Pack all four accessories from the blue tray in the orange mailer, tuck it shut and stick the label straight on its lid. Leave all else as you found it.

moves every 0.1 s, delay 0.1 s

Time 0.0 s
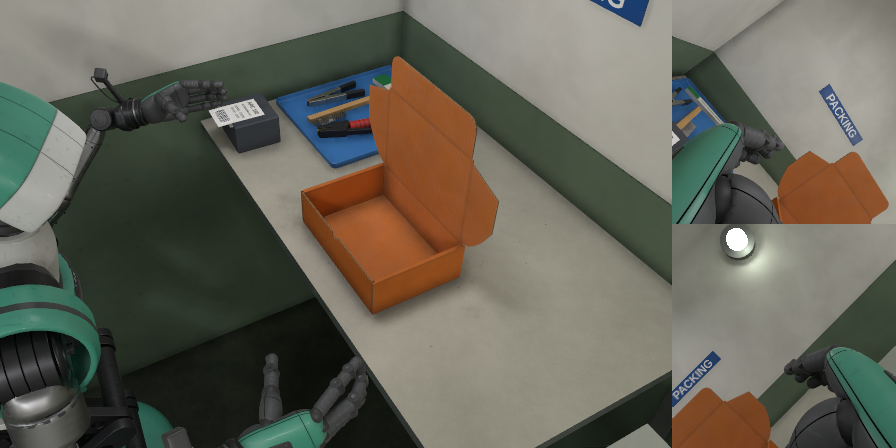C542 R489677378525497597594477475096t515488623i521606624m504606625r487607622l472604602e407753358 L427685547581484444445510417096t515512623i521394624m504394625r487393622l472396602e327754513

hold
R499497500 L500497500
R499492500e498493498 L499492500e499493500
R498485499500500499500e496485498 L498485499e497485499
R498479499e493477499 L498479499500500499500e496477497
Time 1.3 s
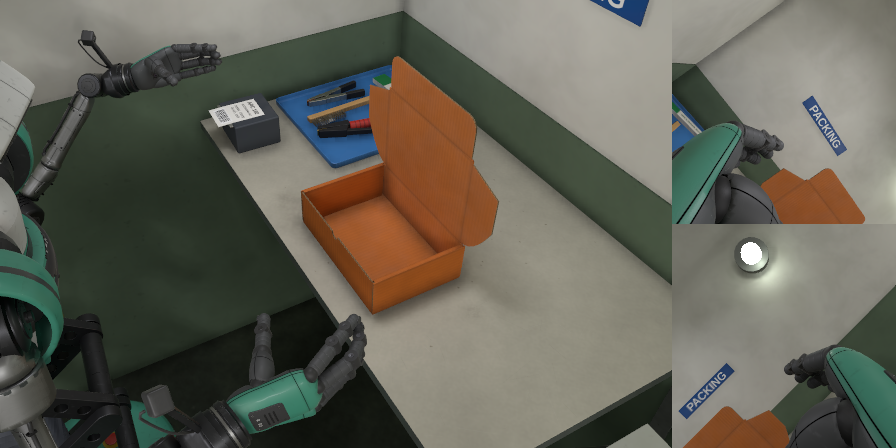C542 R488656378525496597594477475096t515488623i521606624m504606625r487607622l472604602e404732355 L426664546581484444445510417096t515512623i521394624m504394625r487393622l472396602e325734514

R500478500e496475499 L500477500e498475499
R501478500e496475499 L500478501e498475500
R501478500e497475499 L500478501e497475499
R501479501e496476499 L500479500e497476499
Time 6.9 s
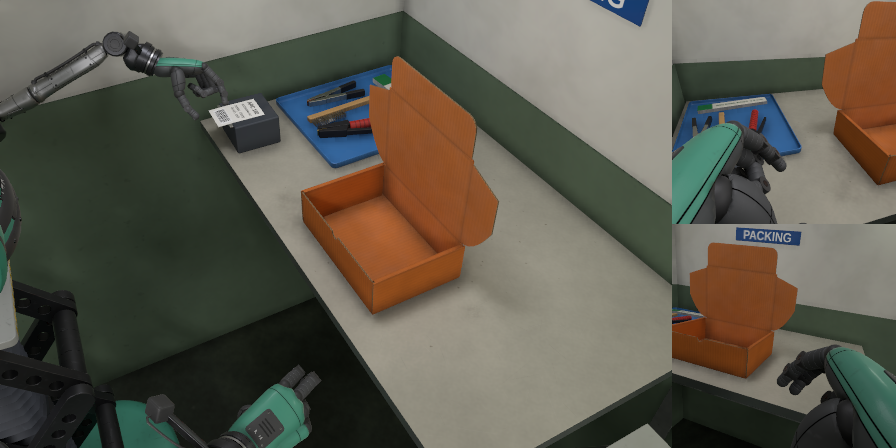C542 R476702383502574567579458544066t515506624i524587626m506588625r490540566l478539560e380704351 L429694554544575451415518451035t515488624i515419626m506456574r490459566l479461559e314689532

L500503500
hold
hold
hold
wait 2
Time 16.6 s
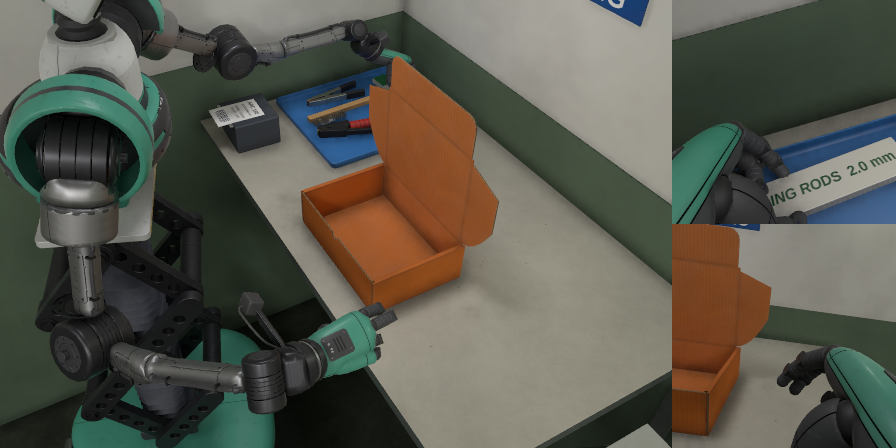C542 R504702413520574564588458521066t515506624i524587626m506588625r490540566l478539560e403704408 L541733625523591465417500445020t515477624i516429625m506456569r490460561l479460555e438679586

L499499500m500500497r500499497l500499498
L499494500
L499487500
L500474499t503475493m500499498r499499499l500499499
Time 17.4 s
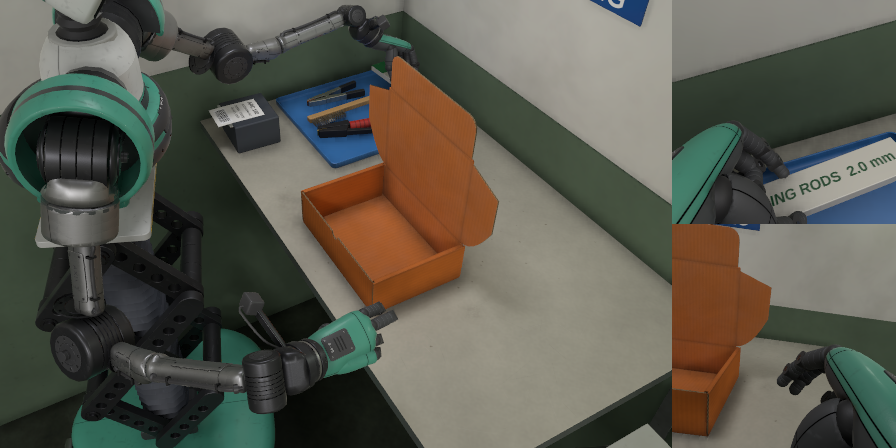C542 R505702413520574564588458522066t515506624i524587626m506588625r490540566l478539560e403704408 L540721624523591465417500444020t515477624i515429625m506455563r490458556l478458551e435682586

L466480466499502500500
L460489460499502500500
L458492458
L457495457499502500500
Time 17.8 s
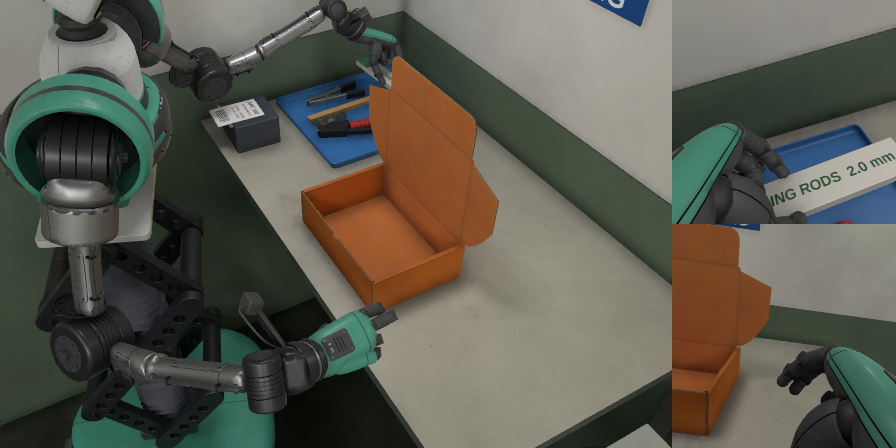C542 R505702413520574564588458522066t515506624i524587626m506588625r490540566l478539560e403704408 L528712612523591465416501446020t515478624i515429625m506455563r490457556l478458551e421693584

L457495457499503500500
L457495457e462519481
L457495457499502501500e463516479
L458495457499502501500
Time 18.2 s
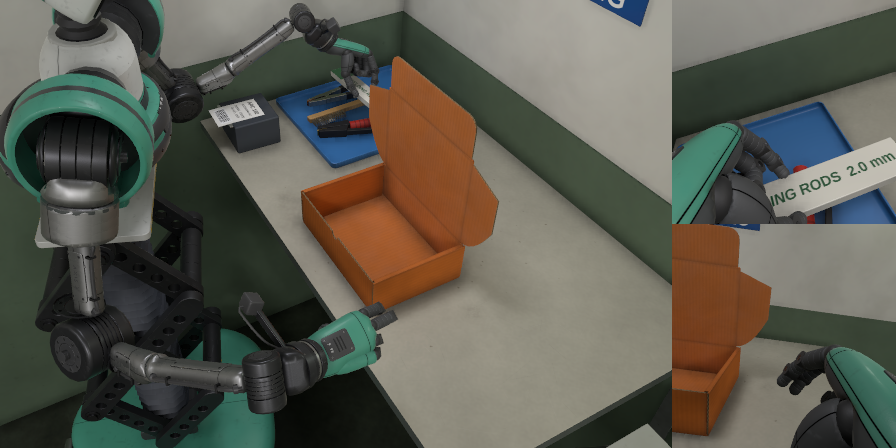C542 R505702413520574564588458522066t515506624i524587626m506588625r490540566l478539560e403704408 L511711596523591465415501447020t515478624i515429625m506455563r490457556l478458551e405703578

L460495456499503500500
L463496453
L468496450499502501500
L478496446499502501500
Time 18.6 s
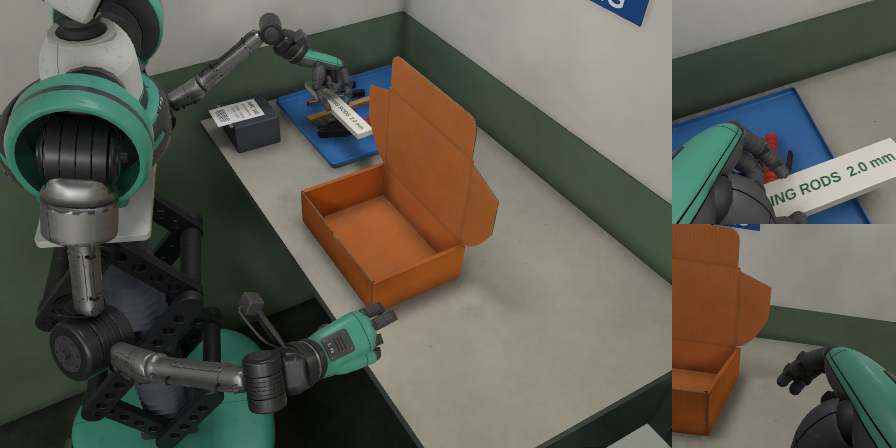C542 R505702413520574564588458522066t515506624i524587626m506588625r490540566l478539560e403704408 L495709578522591464414501449020t515478624i515429625m506455563r490457556l478458551e390707569

L488496444e487502489
L499498443500502500500e499501498
L509498444e512503496
L519498445e526503496
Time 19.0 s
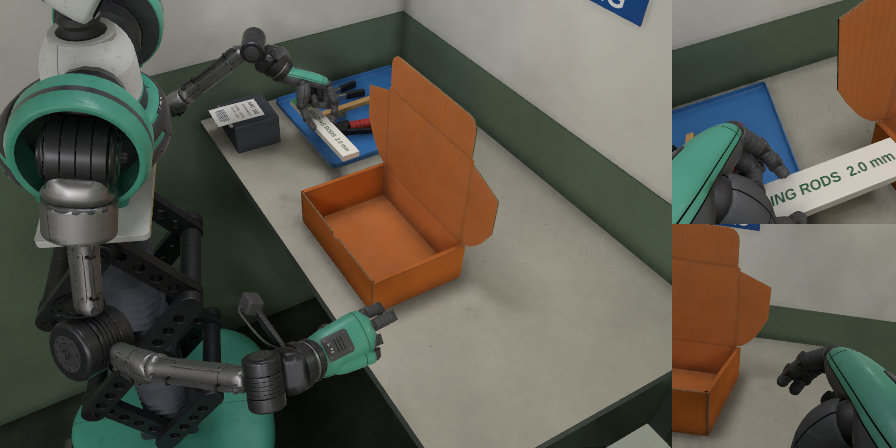C542 R504702413520574564588458521066t515506624i524587626m506588625r490540566l478539560e403704408 L489708557521591464413500451020t515478624i515429625m506455563r490457556l478458551e384708564

L525498447499501500500e534501497
L529500448e540499500
L531500449e543497498
L532499450e547493501
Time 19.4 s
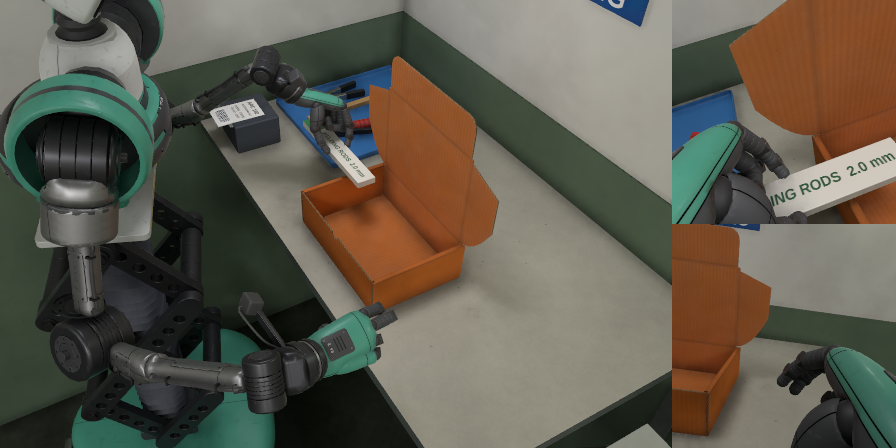C542 R505702413520574564588458522066t515506624i524587626m506588625r490540566l478539560e403704408 L498708535520591464412500452020t515478624i515429625m506455563r490457556l478458551e397709563

L531499450e548489502
L531500451e549486498
L532499451499501500500e549482496
L531499452e549478496
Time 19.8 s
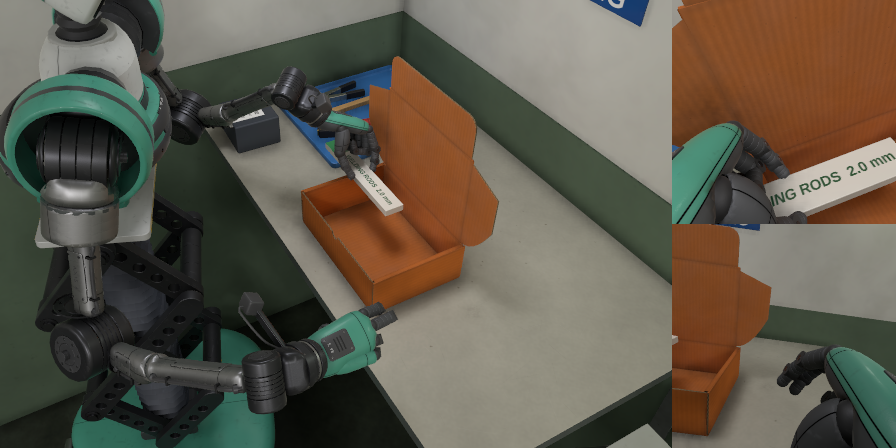C542 R505702413520574564588458521066t515506624i524587626m506588625r490540566l478539560e403704408 L509708517520591464412500452020t515478624i515429625m506455563r490457556l478458551e416705562

L528499456e546475496
L522499466e536479496
L515498478e523486494
L507498489
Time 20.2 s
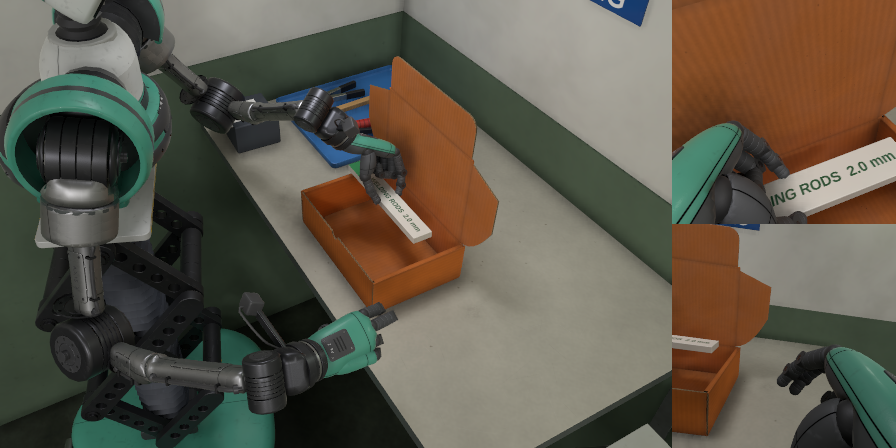C542 R505702413520574564588458521066t515506624i524587626m506588625r490540566l478539560e403704408 L522708498520591464412500453020t515478624i515429625m506455563r490457556l478458551e434696560

L502498496
hold
hold
hold
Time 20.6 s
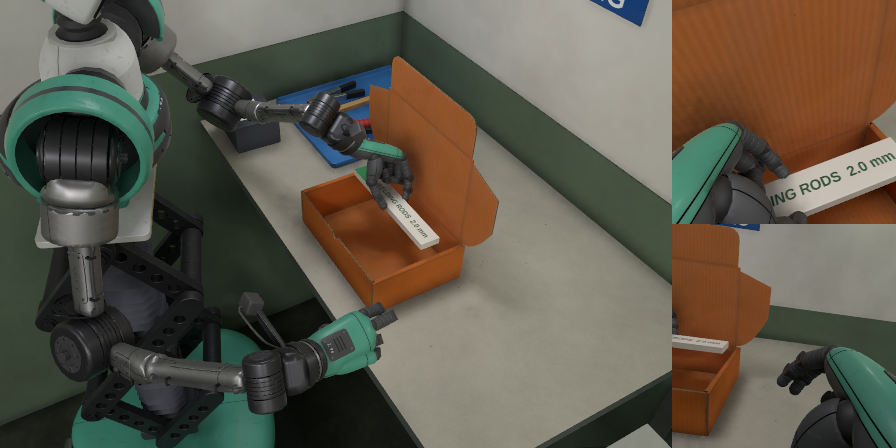C542 R505702413520574564588458521066t515506624i524587626m506588625r490540566l478539560e403704408 L524708495520591463412500453020t515478624i515429625m506455563r490457556l478458551e436695559

L501504502
L502511503
L502523504
L501533503
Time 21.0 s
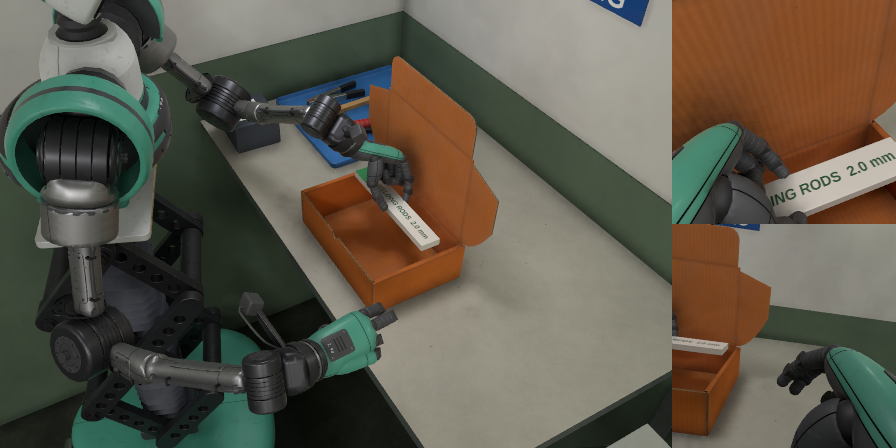C542 R505702413520574564588458521066t515506624i524587626m506588625r490540566l478539560e403704408 L525710495520591463412500453020t515478624i515429625m506455563r490457556l478458551e436695559

L500540502
L500540501
L500534500e492504501
L500526500e495503501
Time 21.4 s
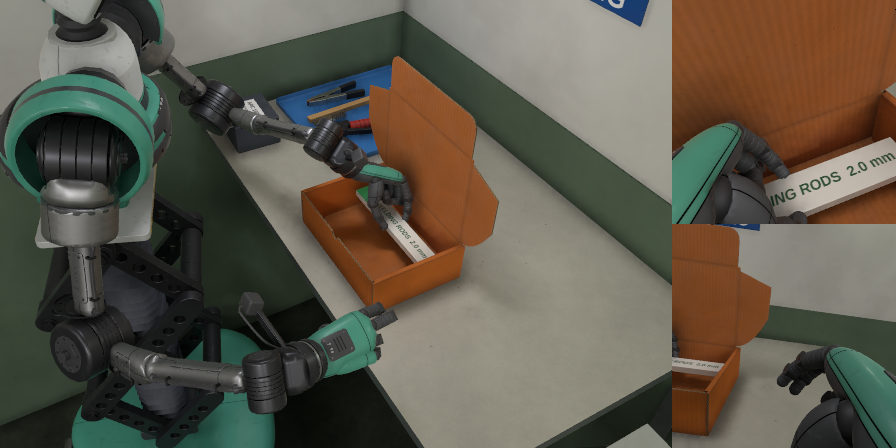C542 R505702413520574564588458521066t515506624i524587626m506588625r490540566l478539560e403704408 L525725496520591463412500453020t515478624i515429625m506455563r490457556l478458551e431698560

L500516501e497501501
L499510500
hold
hold
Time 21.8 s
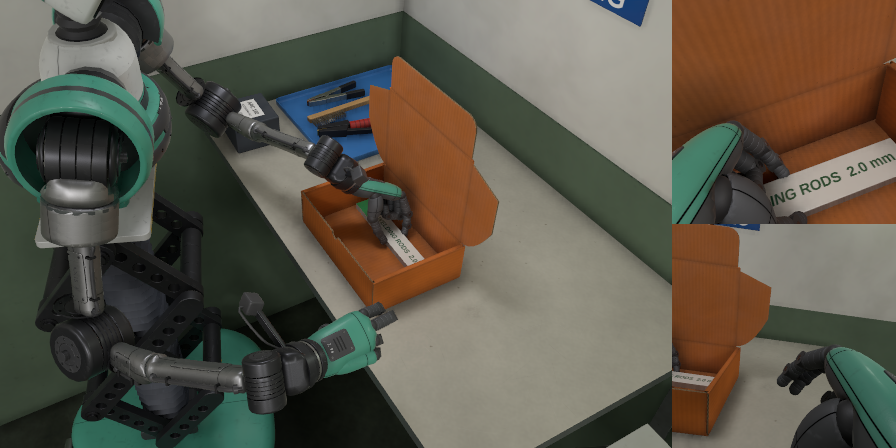C542 R505702413520574564588458521066t515506624i524587626m506588625r490540566l478539560e403704408 L525733496520591463412500453020t515478624i515429625m506455563r490457556l478458551e430699560

hold
L500501500t502481495i502520494
L500498500t501493499i501507499
L500493500t500501500i500499500
L499486500t500501500
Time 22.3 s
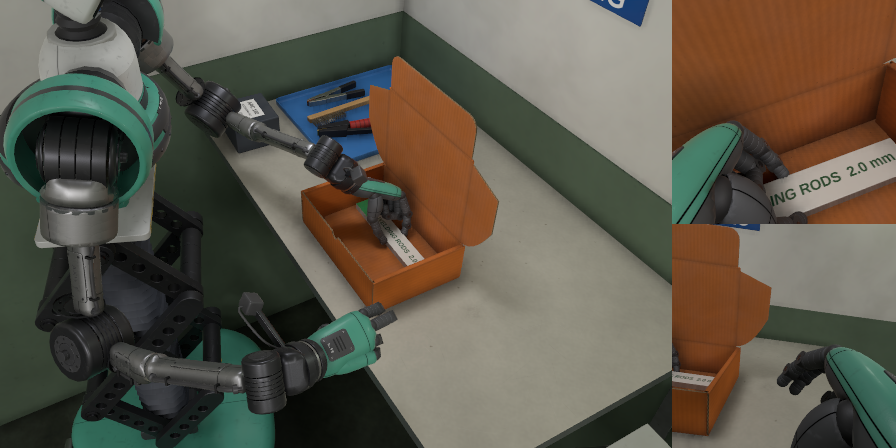C542 R504702413520574564588458521066t515506624i524587626m506588625r490540566l478539560e403704408 L525732496520591463412500453021t515478624i515429625m506455563r490457556l478458551e430699560

L500475500t500501500i500498500
L499467500t500505500i500495500m500501503r500501502l500501501
L498460499t500507500i500493500m500500506r500503503l500500503
L495457498m500500506r500502506l500501504e511493501
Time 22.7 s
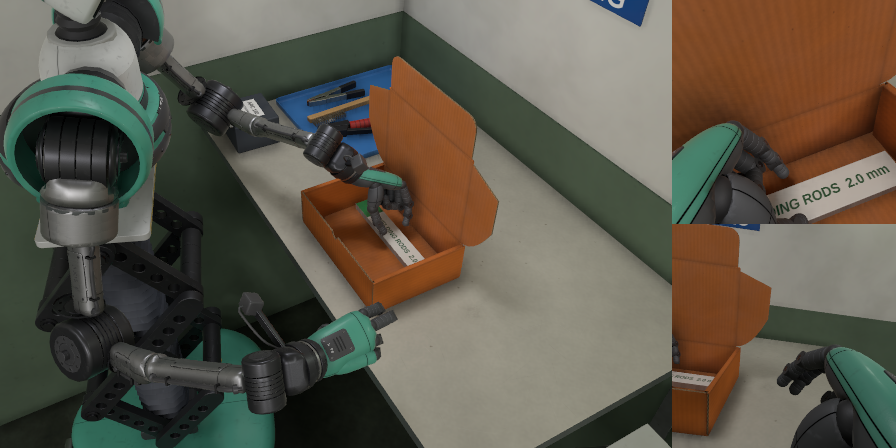C542 R504702413520574564588458521066t515506624i524587626m506588625r490540566l478539560e403704408 L525724496520591463412500453024t515480624i515426625m506456563r490458556l478458551e431698560

L492459496m500500506r500501504e513491503
L489463494m500501505r500500503l501502504e515487507
L488472494m500501504r500500502e512489505
L490481495r500500502l501501503e507493502
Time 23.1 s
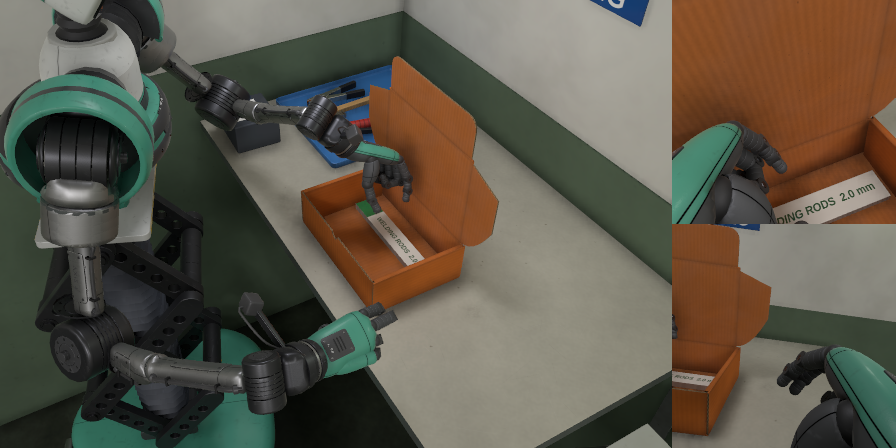C542 R505702413520574564588458521066t515506624i524587626m506588625r490540566l478539560e403704408 L522708494520591463412500453032t515486624i515421625m506456571r490460562l478460556e436694561

L494492497r500500502
L498496498m500500501r500500502l500500502
Lr500500502
hold
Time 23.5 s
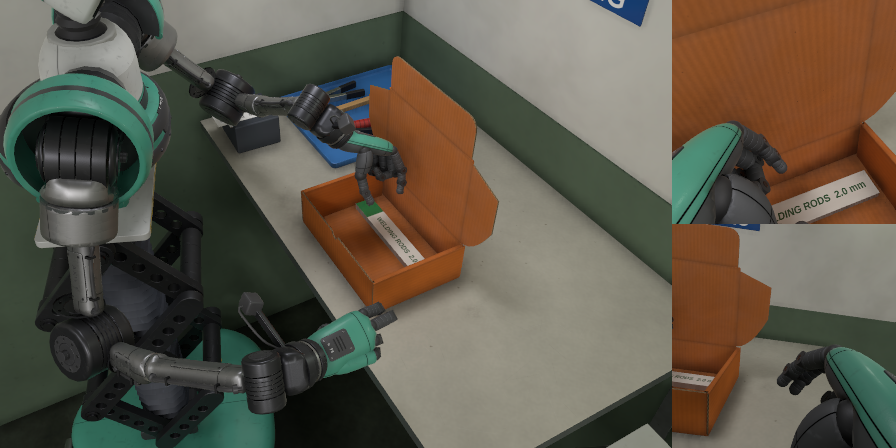C542 R504702413520574564588458521066t515506624i524587626m506588625r490540566l478539560e403704408 L519703493520591463412500453032t515486624i515421625m506457574r490460565l479461559e438692561

hold
B500498502
B500491508
L500500500 B500481516
B501471525
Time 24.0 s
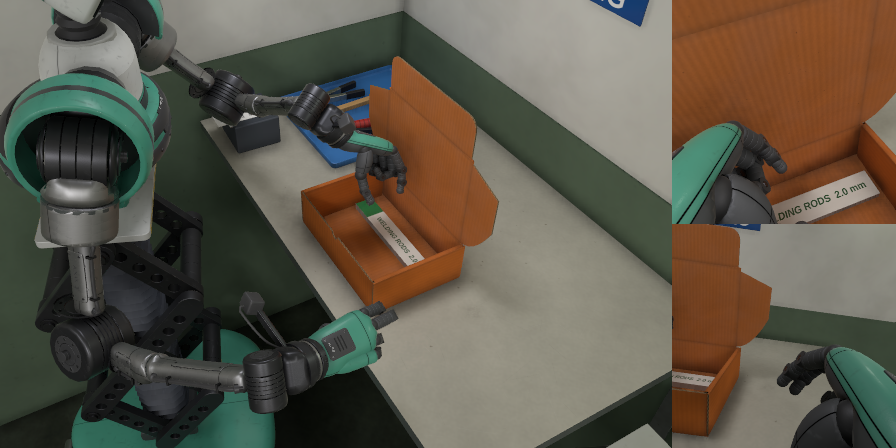C542 R505701413520574564588458522066t515506624i524587626m506588625r490540566l478539560e404704407 L520703493520591463412500452032t515486624i515421625m506457574r490460566l478461560e438692561

B502462532
B502454539
B502448544
B503446547
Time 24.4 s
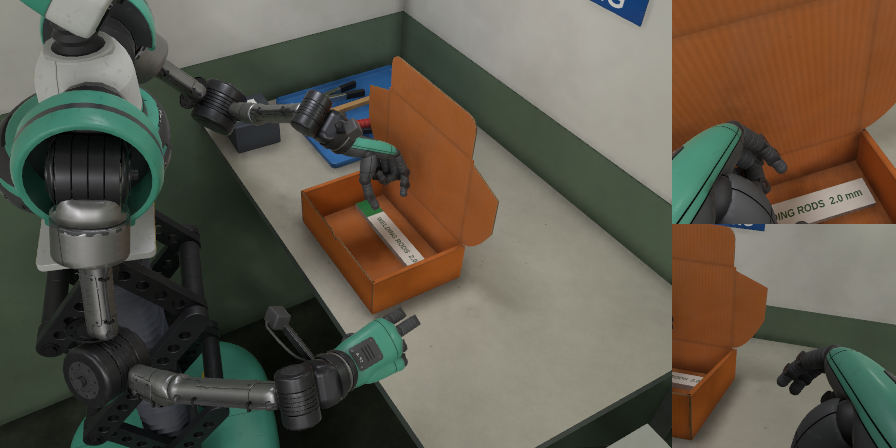C542 R514702408514574565586458529066t515506624i524587626m506588625r490540566l478539560e414704395 L522703490523591465416500445032t515486624i515421625m506457574r490460566l478461560e434693550

B503445548
B503446547
B502448544
B502453540
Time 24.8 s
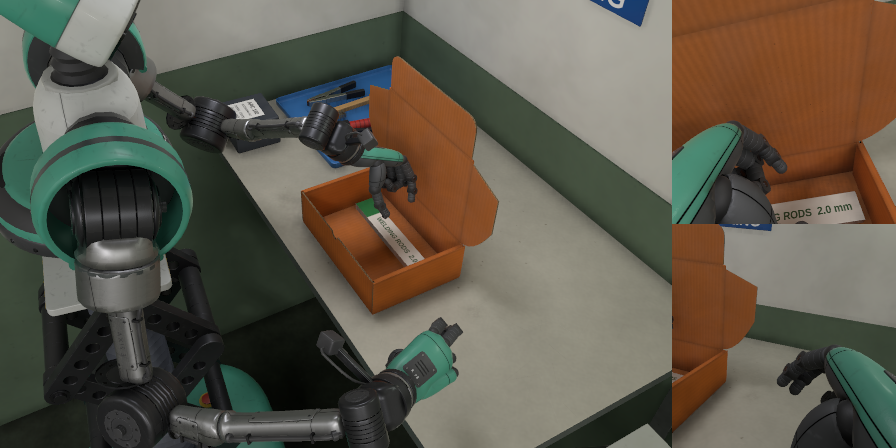C542 R529702403506574567581458540066t515506624i524587626m506588625r490540566l478539560e431704377 L526703485528591468424500434032t515486624i515421625m506457574r490460566l478461560e431693534

B501460534
B501469527
B501479519
B500489510
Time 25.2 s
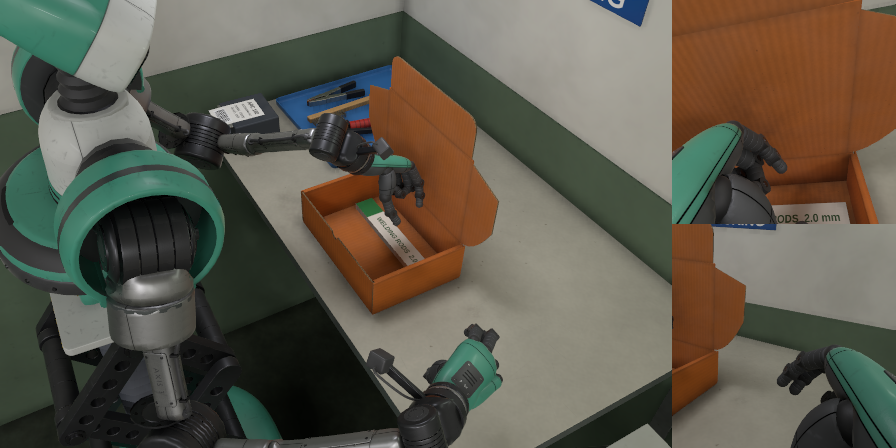C542 R541702400499574567577458548066t515506624i524587626m506588625r490540566l478539560e446704365 L530703481531591471431500427032t515486624i515421625m506457574r490460566l478461560e430692521

hold
hold
hold
hold
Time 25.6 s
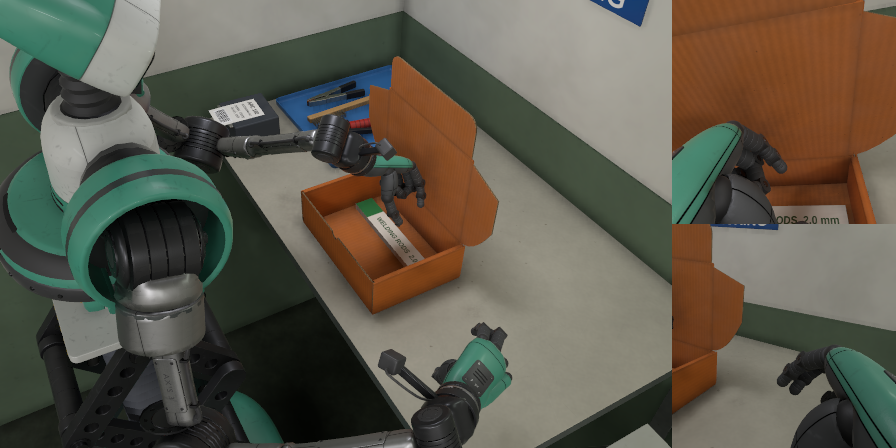C542 R542702400498574567576458549066t515506624i524587626m506588625r490540566l478539560e448704363 L530703481531591472433500426032t515486624i515421625m506457574r490460566l478461560e430692519

hold
hold
hold
hold
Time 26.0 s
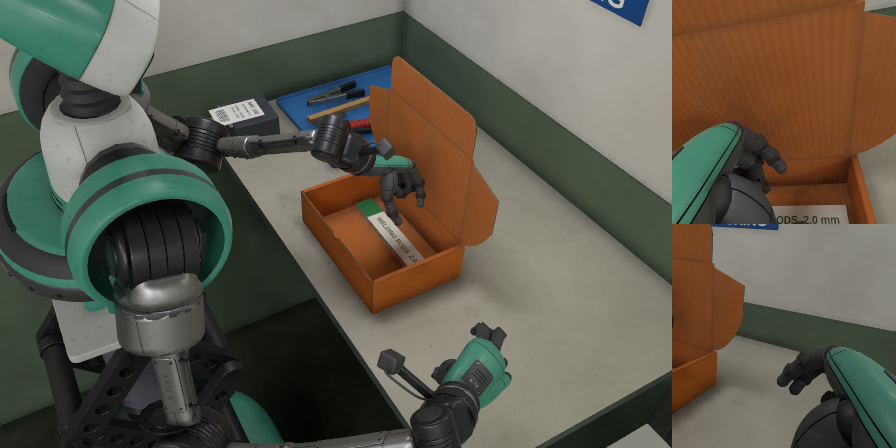C542 R542702400498574567576458549066t515506624i524587626m506588625r490540566l478539560e448704363 L530703481531591472433500426032t515486624i515421625m506457574r490460566l478461560e430692519

L496500507500498500500t500499500
L492501515500496499500
L486502529500493499500
L481502539500490498500
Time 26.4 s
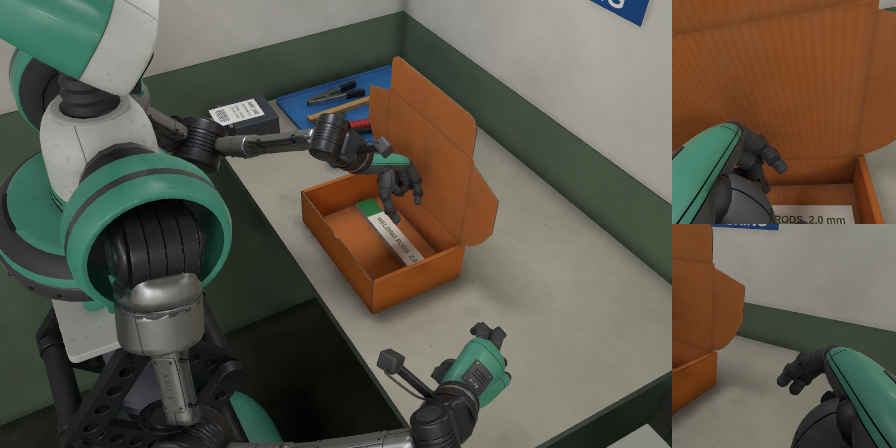C542 R542702400498574567576458549066t515506624i524587626m506588625r490540566l478539560e448704363 L529703483532591472434500425032t515486624i515421625m506457574r490460566l478461560e428693520

L477503547500488498500
L476503550499487498500e469502522
L475503551499487498500
L476503551500487498500
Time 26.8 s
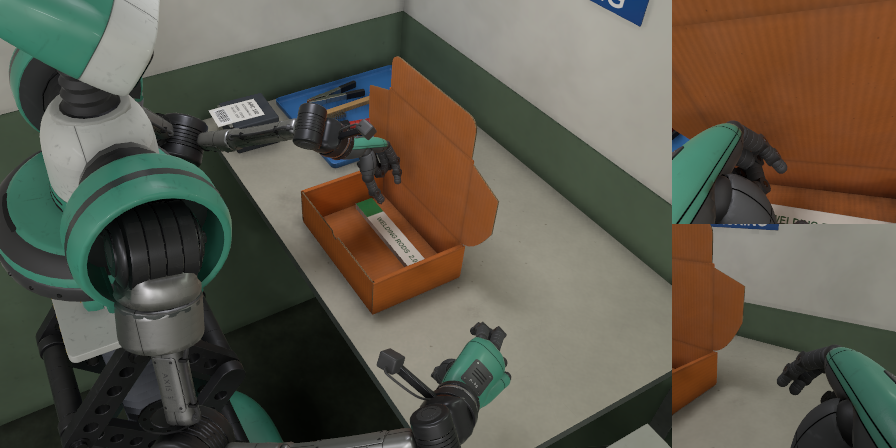C542 R542702400498574567576458549066t515506624i524587626m506588625r490540566l478539560e448704363 L520704501539589477447502415031t515485624i515421625m506457574r490460566l478461560e417695527

L476504551500487499500
L476504551500487499500e469496517
L477504552500487498500e470494516
L479504553500487498500e471493514
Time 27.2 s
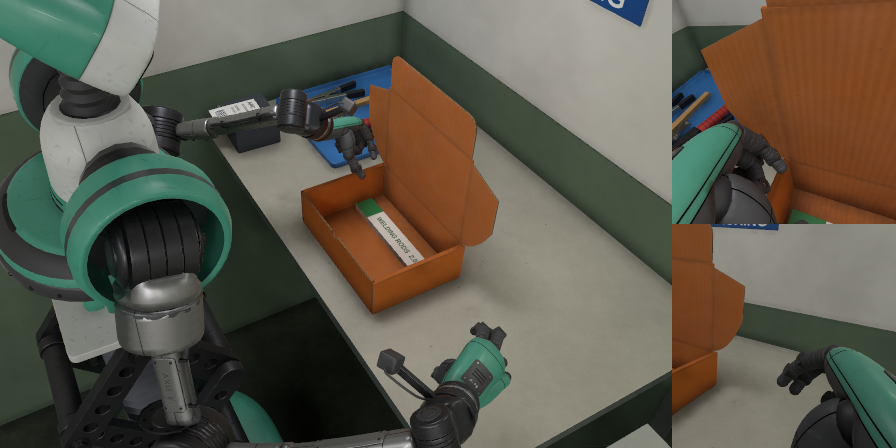C542 R542702400498574567576458549066t515506624i524587626m506588625r490540566l478539560e448704363 L511706522544588484463502407031t515485624i515421625m506457574r490460566l478461560e404695534

L481504553500487498500e475493511
L482505553500487498500e478493510
L485506554500486498500e482494508
L487506555500486498500e487494507
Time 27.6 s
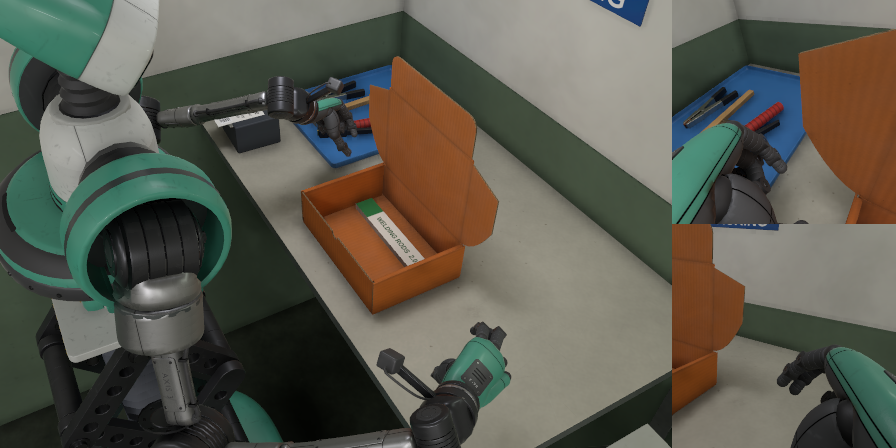C542 R542702400498574567576458549066t515506624i524587626m506588625r490540566l478539560e448704363 L503707544549587492480503402031t515485624i515421625m506457574r490460566l478461560e393692539

L490506555500486498500e491494506
L491507555500487498500
L493507556500487498500
L495507556500487498500
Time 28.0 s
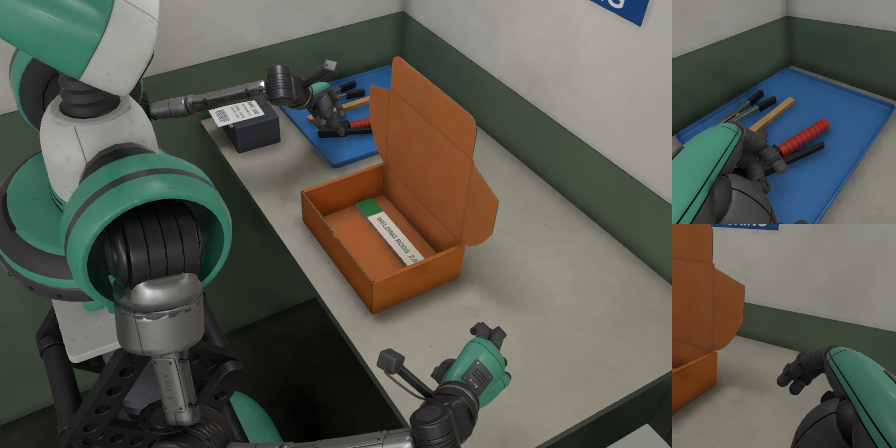C542 R542702400498574567576458549066t515506624i524587626m506588625r490540566l478539560e448704363 L498710566552586501499502400031t515485624i515421625m506457574r490460566l478461560e389689542

L496507556500486498500
L497507555500486498500e512495505
L497507556500486498500
L496506556501487498500
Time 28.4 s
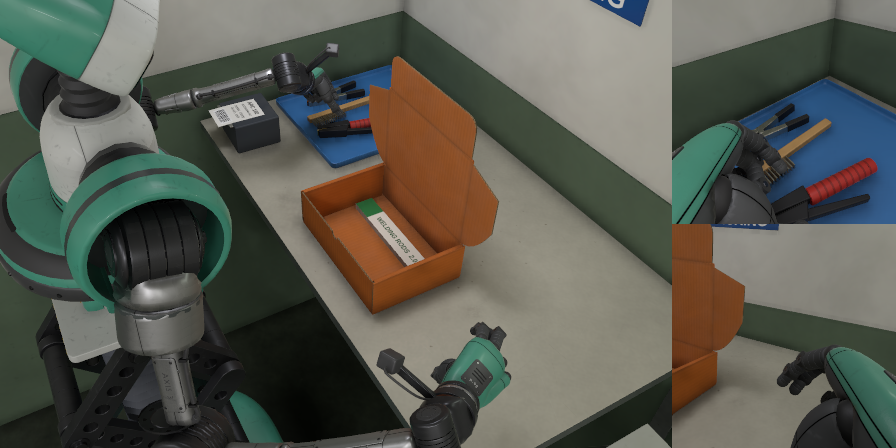C542 R542702400498574567576458549066t515506624i524587626m506588625r490540566l478539560e448704363 L496713589553584510517501401031t515485624i515421625m506457574r490460566l478461560e392688543

L496506556501487498500
L497507555500487498500
L498507553500487498500
L498506549500488498500
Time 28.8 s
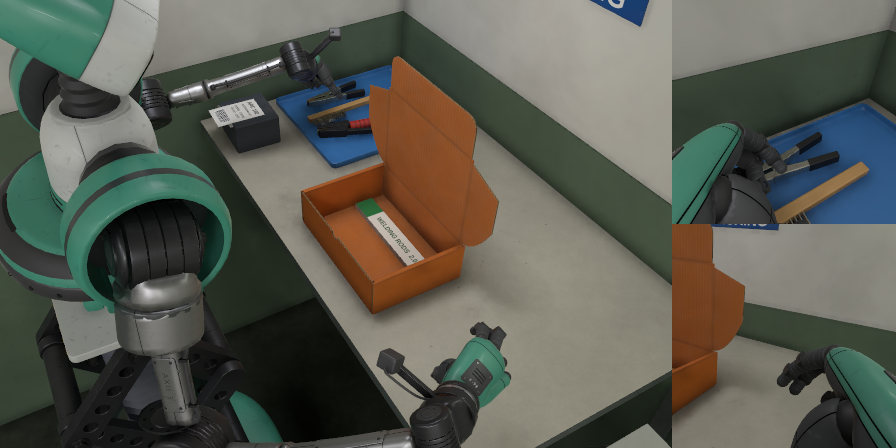C542 R542702400498574567576458549066t515506624i524587626m506588625r490540566l478539560e448704363 L495716612552583520534501406031t515485624i515421625m506457574r490460566l478461560e400686544

L498504538501491499500
L498502526501493499500
L500501512
hold
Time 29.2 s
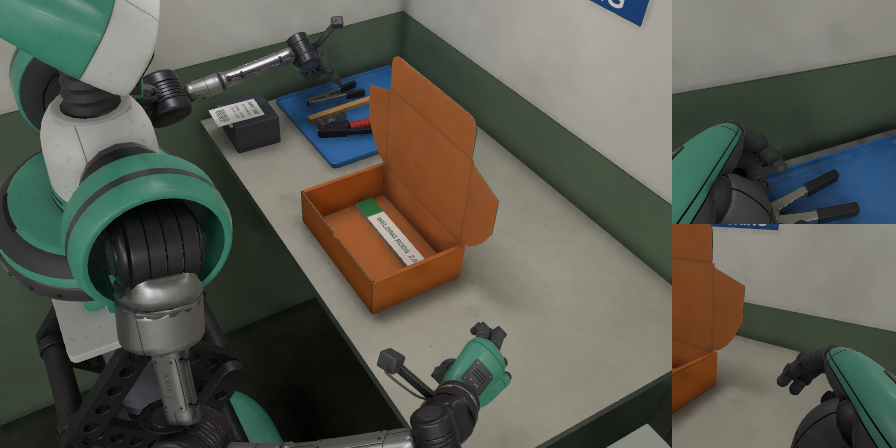C542 R542702400498574567576458549066t515506624i524587626m506588625r490540566l478539560e448704363 L494719628551582526546500411031t515485624i515421625m506457574r490460566l478461560e409682545

hold
hold
hold
L499504500
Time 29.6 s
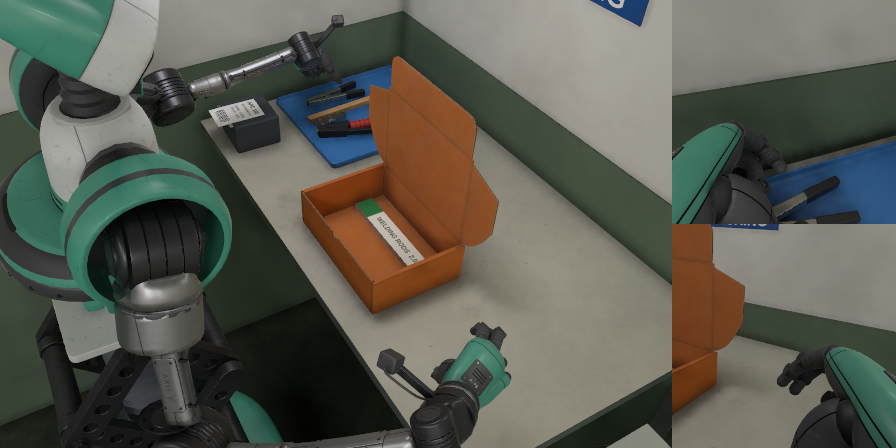C542 R542702400498574567576458549066t515506624i524587626m506588625r490540566l478539560e448704363 L494719629551582527547500412031t515485624i515421625m506457574r490460566l478461560e410682545

L499509500
L499516500e501500500
L499520499
L499522500
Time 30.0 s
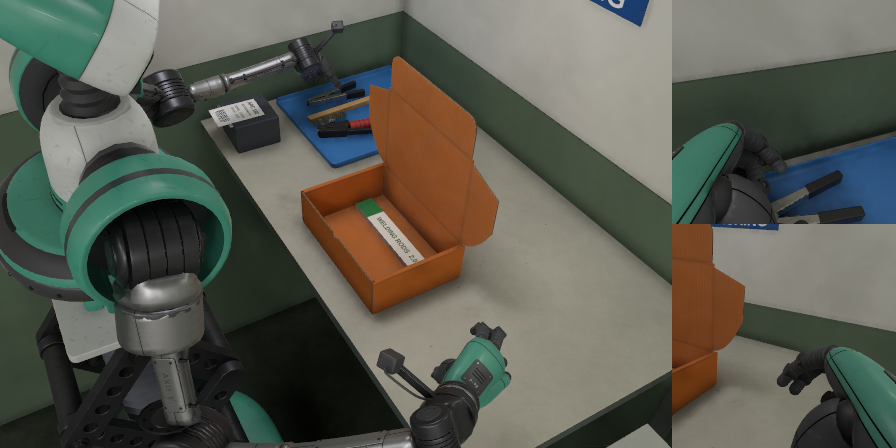C542 R542702400498574567576458549066t515506624i524587626m506588625r490540566l478539560e448704363 L493723629551582527547500412031t515485624i515421625m506457574r490460566l478461560e410682545

L499523499
L500519500500499500500
L500515500
L500510500
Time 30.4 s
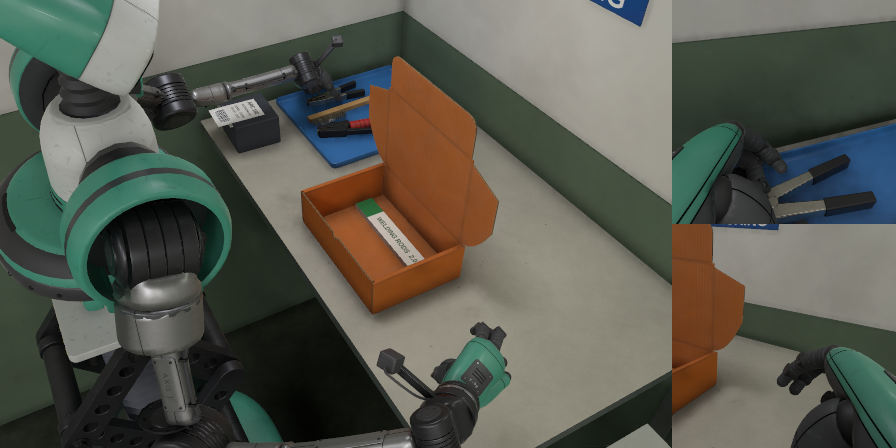C542 R542702400498574567576458549066t515506624i524587626m506588625r490540566l478539560e448704363 L493731628551582527548500412031t515485624i515421625m506457574r490460566l478461560e411683543

L500507499
hold
hold
hold
Lt500495500i500505500
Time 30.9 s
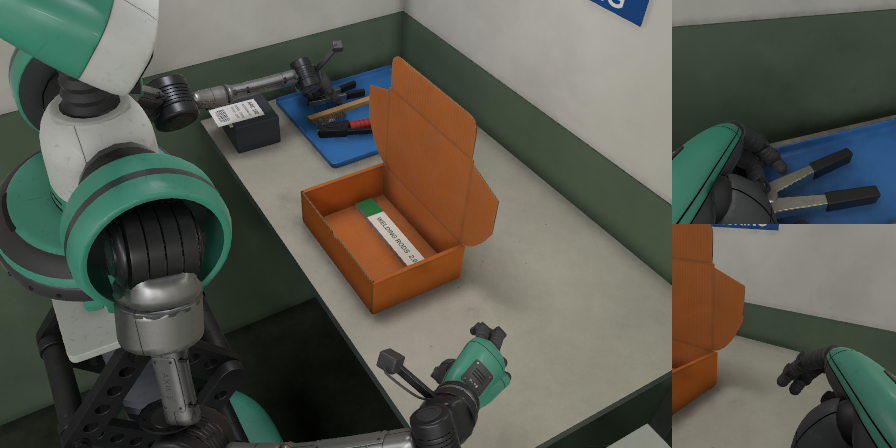C542 R542702400498574567576458549066t515506624i524587626m506588625r490540566l478539560e448704363 L493734628551582528548500412031t515485624i515421625m506457574r490460566l478461560e412684543

hold
Li500505500
Lt500496500i500505500
Lt500496500i500505500
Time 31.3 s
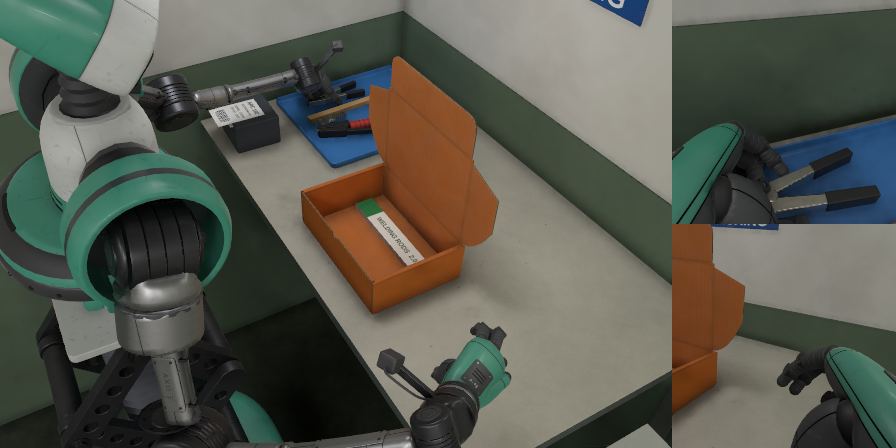C542 R542702400498574567576458549066t515506624i524587626m506588625r490540566l478539560e448704363 L493734628551582528548500412024t515481624i515426625m506457574r490460566l478461560e412684543

Li500505500
Lt499496500i500505500
Lt499500500i500501500
Lt500489498i501510498m500500499r500500499l501500499
Lt501479494i503521493m500500497r500500497l501500497
Lt502471491i504528490
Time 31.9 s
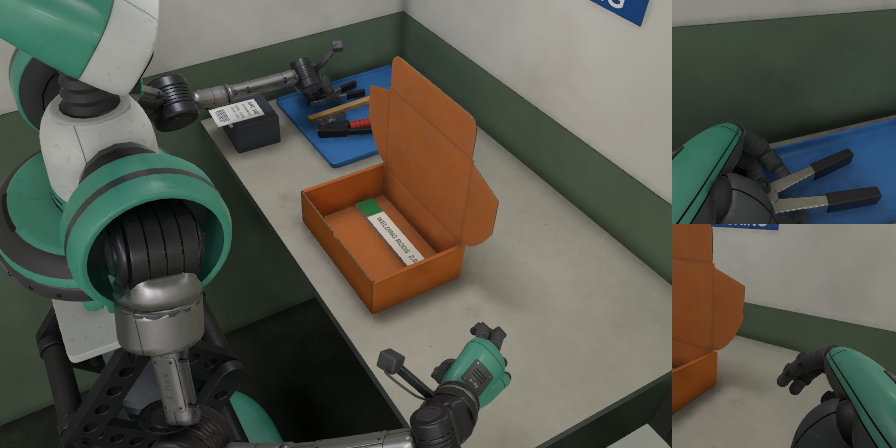C542 R542702400498574567576458549066t515506624i524587626m506588625r490540566l478539560e448704363 L493734628550582528548500412019t515478625i515430626m506457574r490460565l479461560e412684543

Lm500500497r500500497l501500497
Lt502471491i504527490m500500497r500500497l501500497
Lm500500497
Lm500500497r500500497l500500498
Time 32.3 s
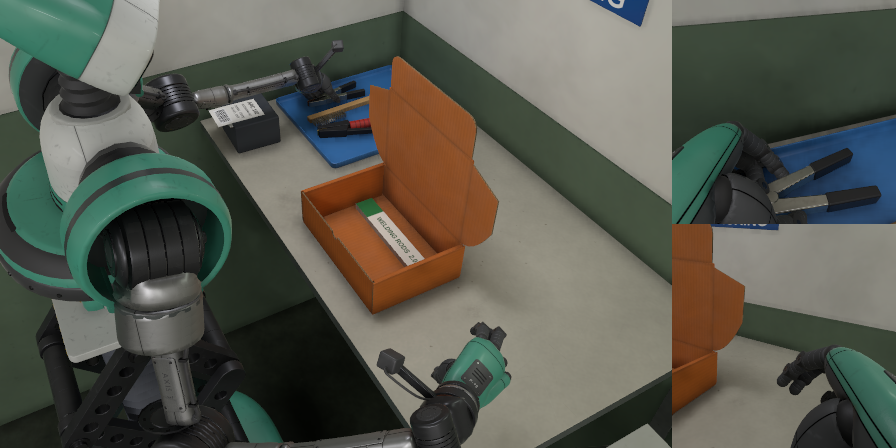C542 R542702400498574567576458549066t515506624i524587626m506588625r490540566l478539560e448704363 L493734628550582528548500412017t515476624i515432625m506457570r490460562l479461556e412684543

Lm500500497r500499497l500500498
hold
L500499500m500500497r500499498l500499498
L500494500
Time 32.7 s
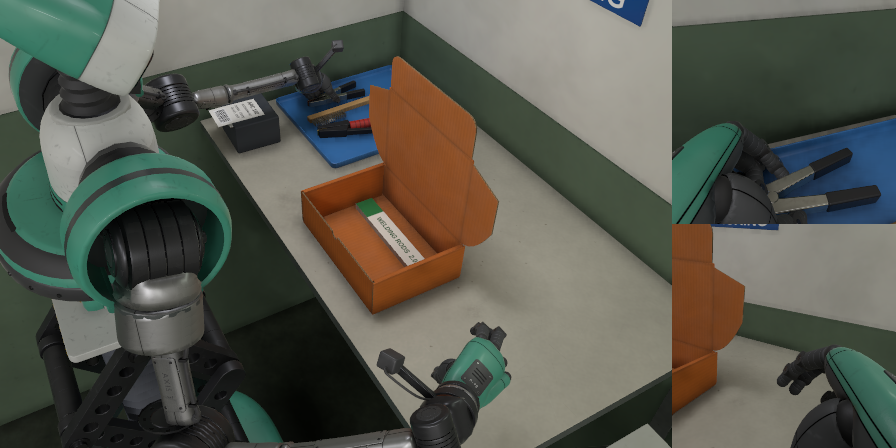C542 R542702400498574567576458549066t515506624i524587626m506588625r490540566l478539560e448704363 L493734628550582528548500412017t515476624i515432625m506457566r490460558l479461553e412684543

L500487500t502475492i504524492m500499498r499499499
L499475499500501500500t502483496i503516496m500499498r499499499l500499499
L499466496t501487497i502513497
L497462488500504500500t501484496i503516496m500499499r500499499l500499499
